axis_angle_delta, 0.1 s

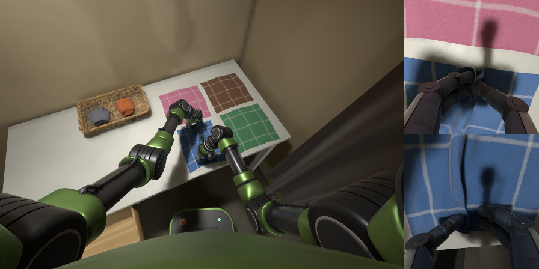R 432 -42 818, 1 -1 -100, 34 -94 1, 21, tips 0 -20 145, 12 18 147, -12 18 147. L 625 10 815, 0 0 -100, 34 -94 0, 0, tips 0 6 143, 12 -6 145, -12 -6 145. Base. Head -3 62. Camera 96 -4 1724, 47 -2 -88, -5 -100 0

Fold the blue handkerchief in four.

right position: -0.1 0.0 -0.5; rotation: -0.99 0.15 -0.05 0.3; gripper: 1.1; thumb: 0.0 0.6 -0.2; index: 0.0 -0.6 -0.2; middle: 0.0 -0.6 -0.2
left position: 0.0 0.0 -0.1; rotation: -0.28 0.96 0.06 0.1; thumb: 0.0 -0.9 -0.4; index: 0.0 0.8 -0.4; middle: 0.0 0.8 -0.4
base: 0.0 0.0 0.0
